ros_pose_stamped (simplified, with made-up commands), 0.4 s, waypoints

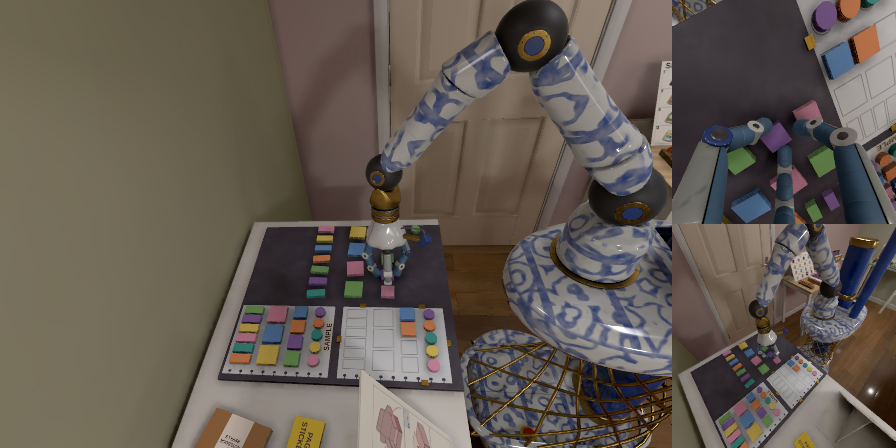R 480 1 26, -1 25 -97, 85 52 13, 29, tips 0 -24 147, 17 10 146, -20 13 146. Base. Camera 473 565 715, 14 -72 -68, -99 -9 -11
pose: {position: {x: 0.4805, y: 0.0009, z: 0.0264}, orientation: {x: -0.479, y: -0.869, z: -0.108, w: 0.066}}
gripper: {position: 0.0295}
thumb: {thumb_x: 0.0000, thumb_y: -0.0240, thumb_z: 0.1468}
index: {index_x: 0.0174, index_y: 0.0103, index_z: 0.1459}
middle: {middle_x: -0.0203, middle_y: 0.0128, middle_z: 0.1465}
base: {forward: 0.0000, left: 0.0000, turn_left: 0.000}

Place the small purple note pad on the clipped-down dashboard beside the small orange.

pose: {position: {x: 0.4805, y: 0.0036, z: 0.0375}, orientation: {x: -0.478, y: -0.869, z: -0.111, w: 0.065}}
gripper: {position: 0.0256}
thumb: {thumb_x: 0.0000, thumb_y: -0.0209, thumb_z: 0.1460}
index: {index_x: 0.0171, index_y: 0.0103, index_z: 0.1458}
middle: {middle_x: -0.0187, middle_y: 0.0108, middle_z: 0.1458}
base: {forward: -0.0001, left: 0.0002, turn_left: 0.000}
